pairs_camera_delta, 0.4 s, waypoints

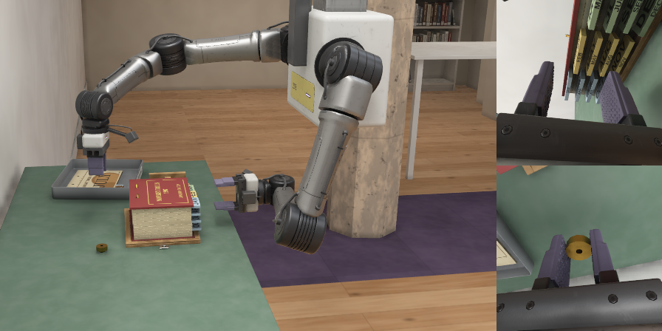R -403 8 1841, -2 95 30, 2 30 -95, 26. L -79 78 1864, -98 5 -17, -1 95 30, 54. Base. Camera 1519, 2 -95 -30

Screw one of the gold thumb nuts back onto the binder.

R: position x=+48 y=-1 z=-1 rotation rx=+0.3 ry=-24.0 rz=-7.7 grip=-26 | L: position x=+0 y=+0 z=+0 | base forward=+0 left=+0 turn_left=+0.0
